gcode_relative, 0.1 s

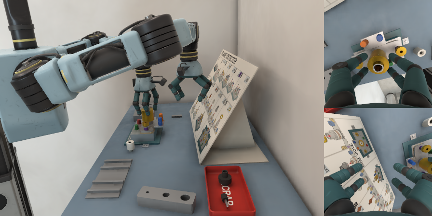R 527 -116 167, 0 0 -100, -64 77 0, 61, tips 19 -38 120, 19 38 120, -19 38 120, -19 -39 120. L 423 44 107, 0 1 -100, -77 -64 -1, 44, tips 19 30 131, 19 -30 131, -19 -30 130, -19 30 131. Base. Camera 83 -861 423, 39 87 -31, 90 -43 -8

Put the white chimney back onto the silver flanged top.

T1 G91 G1 X0.0 Y0.0 Z0.0 A0.0 B0.0 C0.0 S60.8
T2 G91 G1 X-3.3 Y-4.2 Z10.5 A0.0 B0.0 C-1.0 S44.5
